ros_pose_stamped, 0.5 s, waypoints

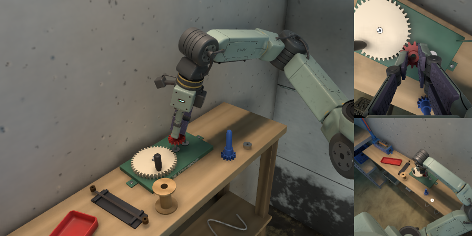R 623 214 93, 24 11 -96, 44 -90 0, 15. Camera 121 677 552, 62 -58 -53, -71 -71 -6
pose: {position: {x: 0.6233, y: 0.2137, z: 0.0929}, orientation: {x: -0.965, y: -0.226, z: -0.132, w: 0.029}}
gripper: {position: 0.0154}

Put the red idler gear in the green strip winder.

pose: {position: {x: 0.6331, y: 0.2123, z: 0.0861}, orientation: {x: -0.967, y: -0.213, z: -0.136, w: 0.028}}
gripper: {position: 0.0003}
